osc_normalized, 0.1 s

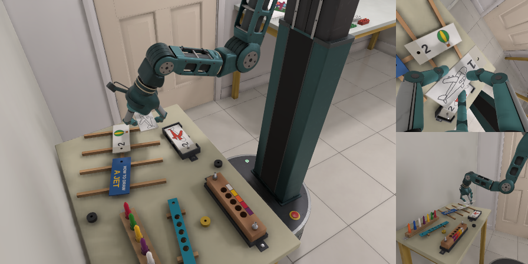R 473 -62 103, -9 -45 -89, -94 -25 22, 48, tips 0 -38 152, 16 9 147, -34 20 152. Base. Camera 654 673 678, -34 -67 -66, -89 46 -1

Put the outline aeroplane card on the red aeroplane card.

[0.001, 0.000, 0.063, 0.000, 0.000, 0.000, 0.55, 0.000, 0.000, 0.000, 0.000, 0.000, 0.000, 0.000, 0.000, 0.000, 0.000, 0.000, 0.000]
